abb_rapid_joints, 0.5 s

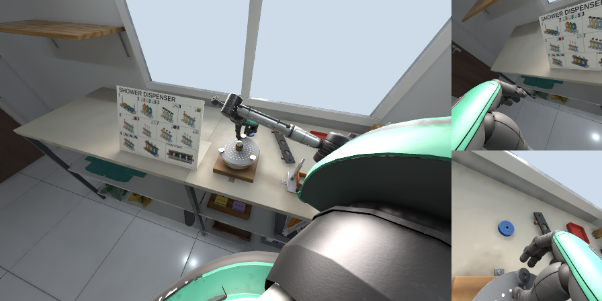R joints 36 51 -37 100 22 -106 99, 482 -394 108, 1 -1 -100, 23 -97 1, 38, tips 15 20 124, 24 73 125, 6 73 126, -10 40 66, -21 39 60. L joints 89 66 -53 133 79 -100 60, 380 196 391, 0 0 -100, -100 0 0, 96, tips 15 12 123, 21 -106 124, 4 -106 125, -13 -107 122, -28 -104 102. Torso joints 358. Base. Head -32 45. Camera 82 -43 557, 58 -37 -72, -53 -85 2
T_ROB_R: MoveAbsJ [35.6,51.5,-37.2,99.5,22.3,-106.4,99.1], vmax, fine, tool0;
T_ROB_R: g_MoveTo 37.8;
T_ROB_R: Set_thumb [14.8,20.2,124.1];
T_ROB_R: Set_index [24.0,72.6,125.0];
T_ROB_R: Set_middle [6.1,73.4,125.7];
T_ROB_R: Set_ring [-9.6,39.9,66.3];
T_ROB_R: Set_little [-21.2,39.0,59.8];
T_ROB_L: MoveAbsJ [88.8,66.0,-52.5,132.5,78.8,-100.2,60.4], vmax, fine, tool0;
T_ROB_L: g_MoveTo 96.0;
T_ROB_L: Set_thumb [15.1,12.0,123.1];
T_ROB_L: Set_index [21.1,-105.7,124.2];
T_ROB_L: Set_middle [4.0,-106.2,125.3];
T_ROB_L: Set_ring [-12.5,-106.9,121.6];
T_ROB_L: Set_little [-28.1,-104.4,102.2];
Set_torso [358.1];
Set_base [0.0,0.0,0.0];
Set_head [-31.9,45.0];

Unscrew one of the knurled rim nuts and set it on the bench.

T_ROB_R: MoveAbsJ [35.2,51.1,-37.5,98.9,21.8,-105.6,99.3], vmax, fine, tool0;
T_ROB_R: Set_thumb [15.6,20.1,124.2];
T_ROB_R: Set_index [24.1,72.8,125.0];
T_ROB_R: Set_middle [6.0,73.3,125.7];
T_ROB_R: Set_ring [-9.6,39.9,65.5];
T_ROB_R: Set_little [-20.9,39.0,59.9];
T_ROB_L: MoveAbsJ [88.8,65.7,-52.6,132.3,78.6,-100.3,60.4], vmax, fine, tool0;
